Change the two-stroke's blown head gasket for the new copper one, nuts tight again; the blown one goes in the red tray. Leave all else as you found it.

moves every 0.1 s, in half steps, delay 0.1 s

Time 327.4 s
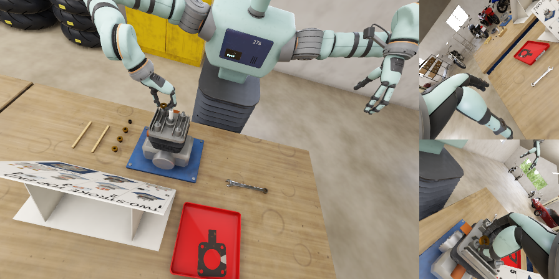C553 R488610357500600500599500485015t513526605i520554605m505552605e433559423 L629569352500600500514500599081t513510603i518411604m503410605e687552419

R500508504
R500510504
R501510502t499506498
R501508502
R501506502
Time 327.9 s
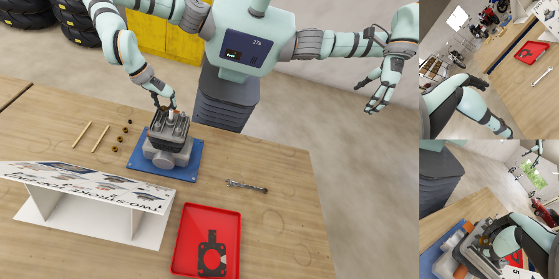C553 R488613357500600500599500485015t512526604i520554605m505552605e433560422 L629569352500600500514500599081t513510603i518411604m503410605e687552419

R501504502
Rt500504499i500498500m501498499
R499498503
hold
hold
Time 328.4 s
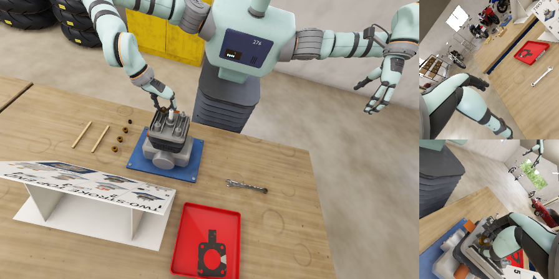C553 R488614357500600500599500485015t512525604i520554605m506553605e433561422 L629569352500600500514500599081t513510603i518411604m503410605e687552419

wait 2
R499500503
hold
Rt501505499m499497499
Rt501506499m499496499
Ri500497499
Rt501507498
Rt500503499i500499500m500498499
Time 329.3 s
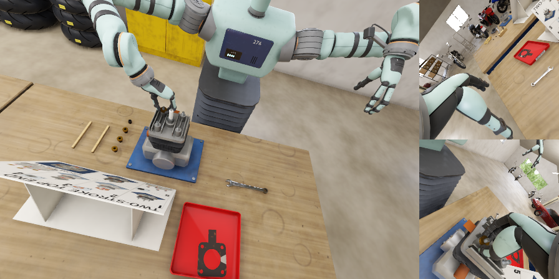C553 R488614357500600500599500485015t512525604i520554605m505552606e433561422 L629569352500600500514500599081t513510603i518411604m503410605e687552419

R499500503500498500500t499500500i499500500m500501500
Rt500499500i500501500
R499498503500498500500t500498500i500502500m500502500
Rt500498500i500503500m500502500
R501494502500498500500t500497500i500504500m500503500
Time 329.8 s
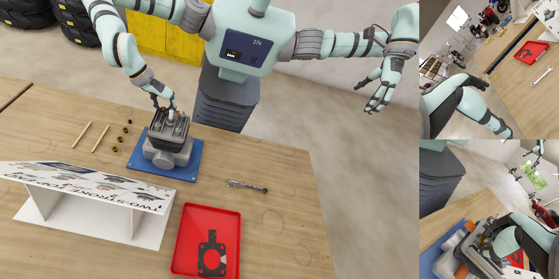C553 R488614357500600500599500487018t512524604i520555605m505554606e433561422 L629569352500600500514500599081t513510603i518411604m503410605e687552419

R502486504500496500500t500492500i500508501m500509500
R502480504i500505500m500507499
R501474502t501496500i500502500m500504500
R501468502m500501500
R497458503
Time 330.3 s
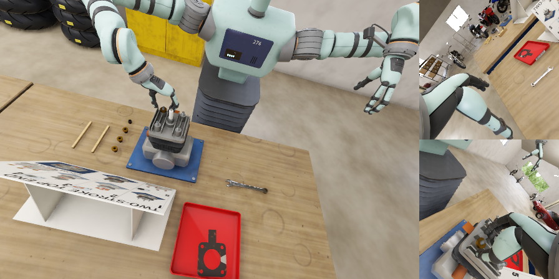C553 R488611357500600500599500489032t512517604i520562605m505562605e433560422 L629569352500600500514500599081t513510603i518411604m503410605e687552419

R495442502
R478446501
R453468503
R425486503
R398496501
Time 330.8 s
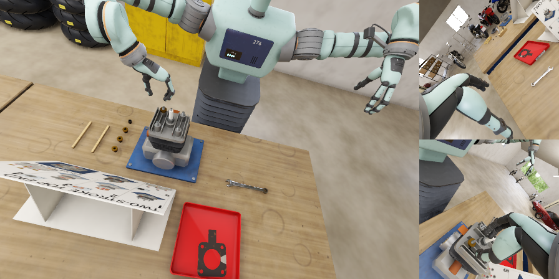C553 R483599357500600500599500489032t513517604i520561605m505562605e433557425 L630569352500600500514500599081t513510603i518411604m503410605e687552419

R383510503501502502500
R384532505e495506513
R401558504
R428586501499502503500
R455608502
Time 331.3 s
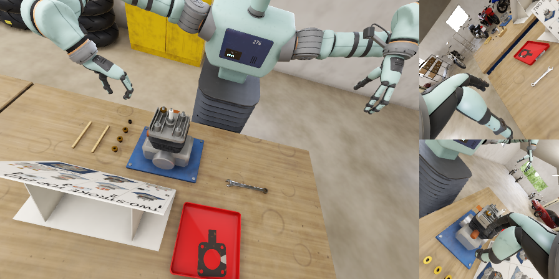C553 R452609357501600500599499487032t513517604i520561605m505562605e430561429 L629569352500600500514500599081t513510603i518411604m503410605e687552419

R479618503
R494620501500502500500
R501620502
R502616504
R501606502e507546475
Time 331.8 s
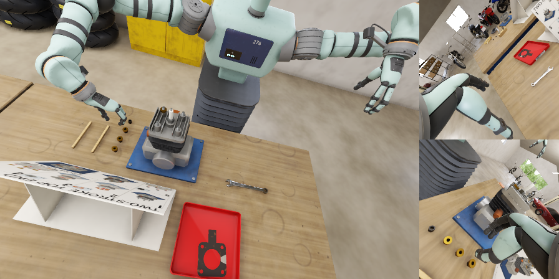C553 R447639357501600501599499486032t513517604i520561605m505562605e430571425 L629569352500600500514500599081t513510603i518411604m503410605e687552419

R501584502e507538477
R503558501499502503500
R503540503
R502526504498500501500
R501516502
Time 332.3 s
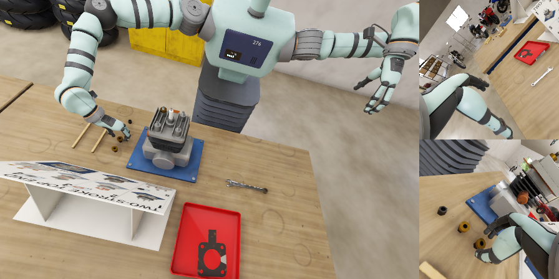C553 R447661357500600500599500485032t513517604i520561605m505562605e431580420 L629569352500600500514500599081t513510603i518411604m503410605e687552419

hold
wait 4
R501496502
hold
hold
R502496499t500503500i500498500m500497500
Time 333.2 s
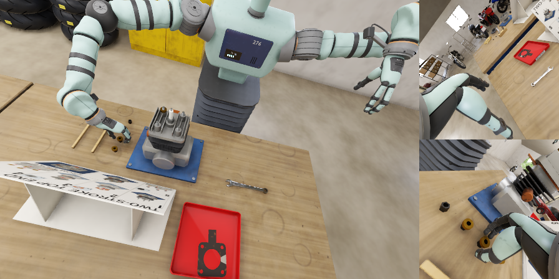C553 R447663357500600500599500486032t513517604i520561605m505562605e432582419 L629569352500600500514500599081t513510603i518411604m503410605e687552419

Rt500505500i500496500m500495500
Rt500505500i500496500m500495500
Rt500505500i500496500m500495500
Rt500504500i500496500m500495500
Rt500504500i500496500m500495500
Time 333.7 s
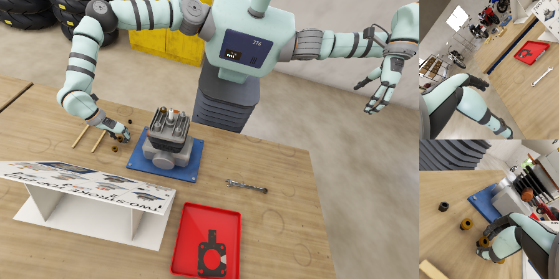C553 R447663357500600500599500486021t513523604i520557605m505556605e432582419 L629569352500600500514500599081t513510603i518411604m503410605e687552419

R501496502t499504500i500496500m500495500
Rt499499500i500495500m500494500
R501494502t500503499i500499500m500498499
R501490502t501508498i500499499m500498498
R501484502
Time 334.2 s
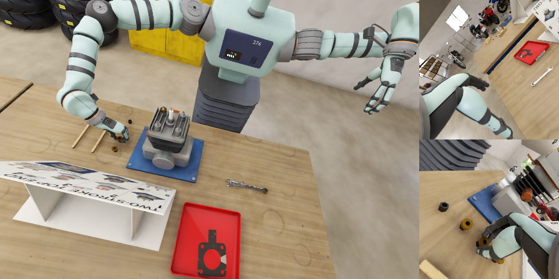C553 R447662357500600500599500486016t513523605i520553606m505551606e432581419 L629569352500600500514500599081t513510603i518411604m503410605e687552419

R501478502t501509498i499497499m500497499
R501472502i499496499m500496499
R501464502
R501440502
R501412502
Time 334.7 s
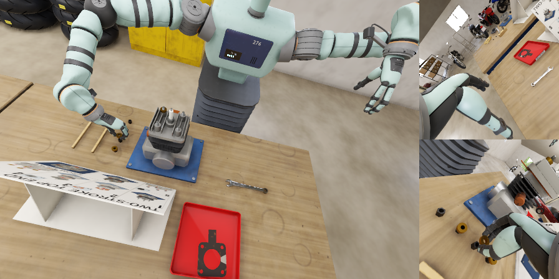C553 R447656357500600500599500485014t513526604i520554605m505552606e431578421 L629569352500600500514500599081t513510603i518411604m503410605e687552419

R501390502
R503378501
R507374501
R513374499
R529378492
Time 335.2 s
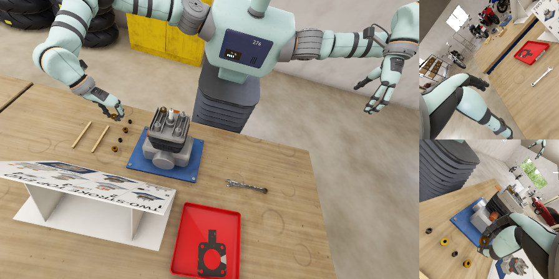C553 R448627357500600499599500485014t513526604i520554605m505552606e430566427 L629569352500600500514500599081t513510603i518411604m503410605e687552419

R550390485e513462485
R576410475e516472471
R597434468e517486460
R609462465e522488451
R615482465
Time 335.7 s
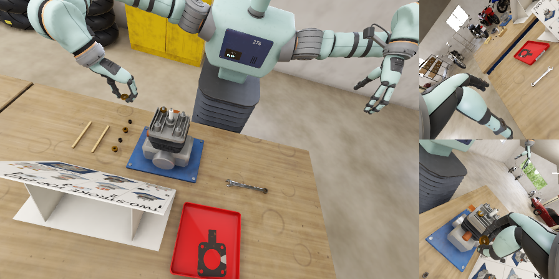C553 R465600351500600500599500486014t513526604i520554605m505552606e433557423 L629569352500600500514500599081t513510603i518411604m503410605e687552419

R617492464
R615496465
R600500469
R577506477
R547526488
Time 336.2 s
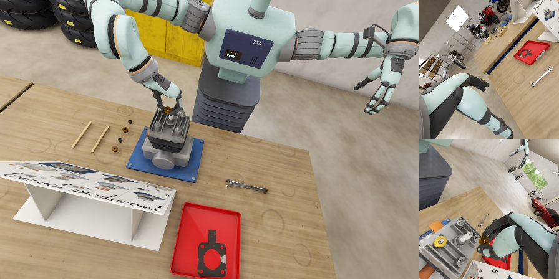C553 R498599340499600500599501486014t513526604i520554605m505552606e443556405 L630569352500600500514500599081t513510603i518411604m503410605e687552419

R520546496
R504544500
R498532501
R499516503
hold
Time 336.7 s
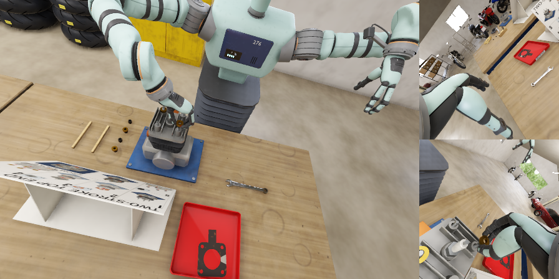C553 R502609339500600500599500486014t513526604i520554605m505552606e444561403 L629569352500600500514500599081t513510603i518411604m503410605e687552419

hold
R499498503
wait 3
R499498503
hold
hold
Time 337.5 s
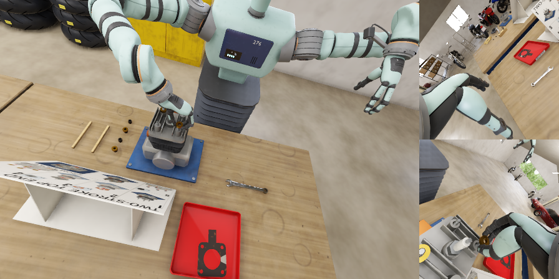C553 R502609339500600500599500486014t513526604i520554605m505552606e444561403 L629569352500600500514500599081t513510603i518411604m503410605e687552419

R498500501
R497502499
R498504501
R499504503
R499506503
R499508503
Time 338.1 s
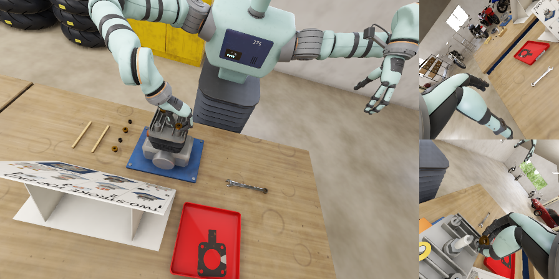C553 R502611339500600500599500486014t513526604i520554605m505552606e444562403 L629569352500600500514500599081t513510603i518411604m503410605e687552419

R499508503
R499508503
R501508502
R501508502
R499504503
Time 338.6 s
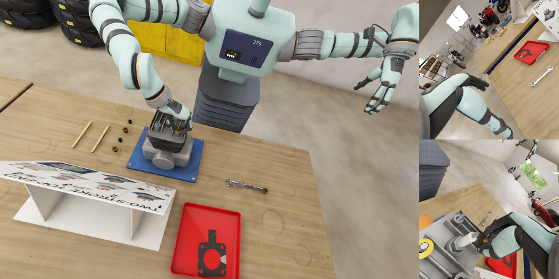C553 R502614338500600500599500486014t513526604i520554605m505552606e443563403 L629569352500600500514500599081t513510603i518411604m503410605e687552419

R499500503
hold
hold
Rt501504499i500498500m500498499
Rt500499500i500499500m500499500
R499500503500498500500i500501500m500501500
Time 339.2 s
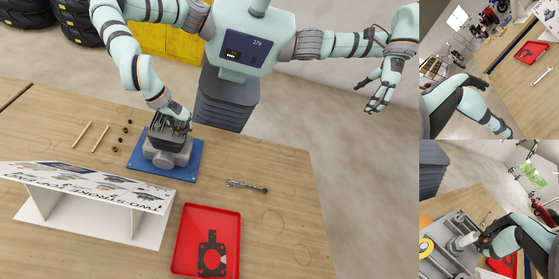C553 R502614338500600500599500486015t513525605i520554605m506552606e443563403 L630569352500600500514500599081t513510603i518411604m503410605e687552419

Rt500499500i500502500m500502500
R499496503501498502500t500499500i500503500m500503500
R499492503t500498500i500504500m500504500
R499484503500498500500t500493500i500508500m500510500
R499476503t500494500i500506500m500508500
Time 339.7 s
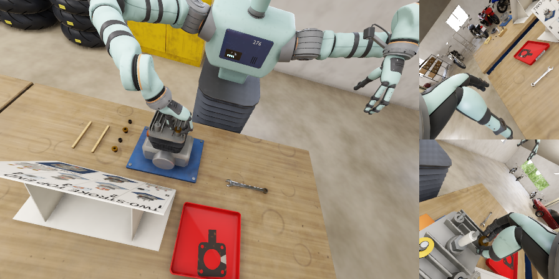C553 R502613339500600500599500488024t513521605i520558605m506557606e444563402 L629569352500600500514500599081t513510603i518411604m503410605e687552419

R499472503500498500500i500503500m500505500
R499468503
R499454503
R494442507
R479452516
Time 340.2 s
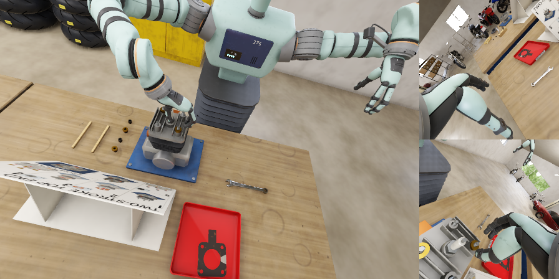C553 R501604339500600500599500489032t513517605i520562605m506562606e444560403 L629569352500600500514500599081t513510603i518411604m503410605e687552419

R459470527
R435486542
R414496553
R404498560500502500500
R400500561
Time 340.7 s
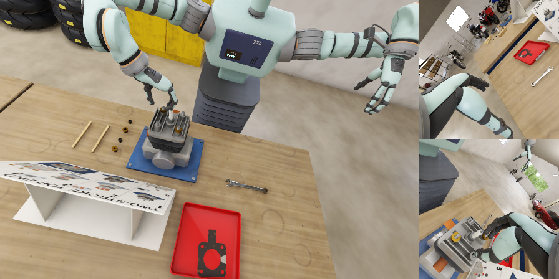C553 R485599348500600500599500488032t513517605i520562605m506562606e437557415 L629569352500600500514500599081t513510603i518411604m503410605e687552419

R400508561
R404520560
R410540555503502501500
R421562550
R439584540
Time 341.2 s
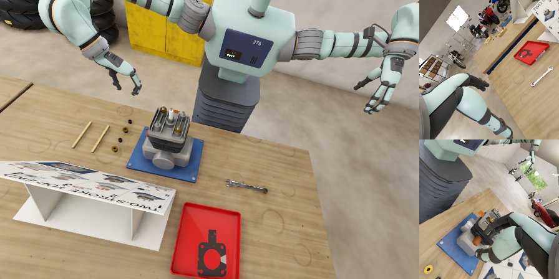C553 R456608365500600500599500486032t513517605i520562605m506562606e429559438 L629569352500600500514500599081t513510603i518411604m503410605e687552419

R456598528
R474606516e497518493
R490610507500502500500e498522477
R497612503
R500610504
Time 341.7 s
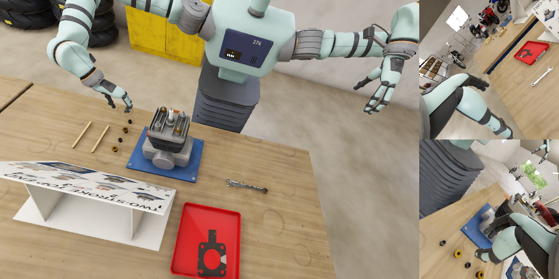C553 R449639369501600501599499486032t513517605i520562605m506562606e428565435 L629569352500600500514500599081t513510603i518411604m503410605e687552419

R502598504
R501582502
R501558502
R501540502
R501526502
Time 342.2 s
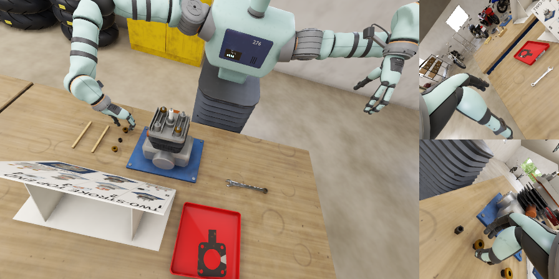C553 R449660369501600501599499486032t513517605i520562605m506562606e428575429 L629569352500600500514500599081t513510603i518411604m503410605e687552419

R503518501
R501508502
R501500502
hold
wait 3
R503496501
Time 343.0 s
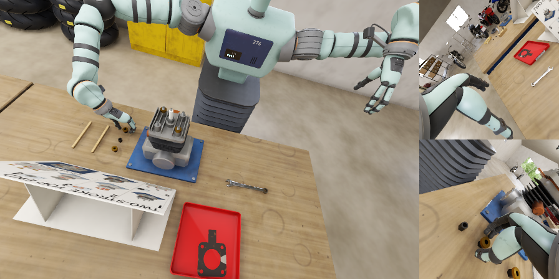C553 R449663369500600500599500486032t513517605i520562605m506562606e428576428 L629569352500600500514500599081t513510603i518411604m503410605e687552419

hold
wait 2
R502496499t500507500i500496500m500494500
R501498497498502501500
Ri500496501m500494500
Rt500505500i500496501m500494500
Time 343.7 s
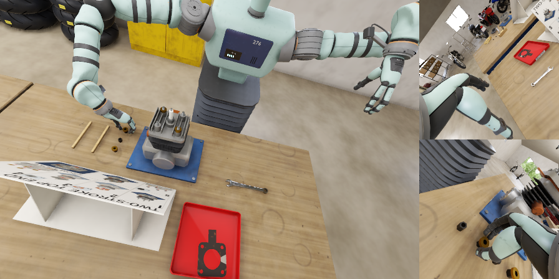C553 R450663368500600500599500485024t513521605i520559605m506558606e428576428 L629569352500600500514500599081t513510603i518411604m503410605e687552419

Rt499504500i500495500m500494500
Rt499505500i500493500m500494500
R501496502t500500499i500493499m500499499
Rt501505498i500497499m500497498
R501494502t501510497i499497498m500496498
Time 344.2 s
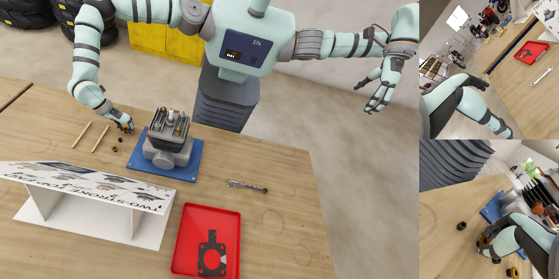C553 R450663368500600500599500485016t512524605i520553606m506552606e428576428 L629569352500600500514500599081t513510603i518411604m503410605e687552419

R501490502t501508498i499499499m500498499
R501484502
R501478502
R501472502i500497499
R501464502
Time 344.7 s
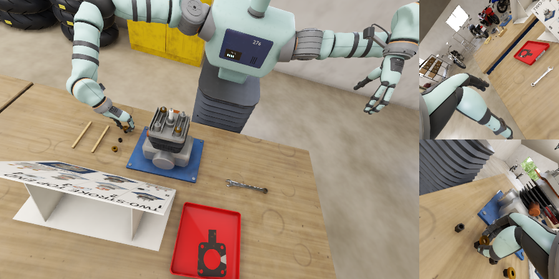C553 R450660368500600500599500485015t513525604i520554606m506552605e428575429 L629569352500600500514500599081t513510603i518411604m503410605e687552419

R501440502
R501414502
R502392504
R503380501i499496499m500497499
R506376499t501507499
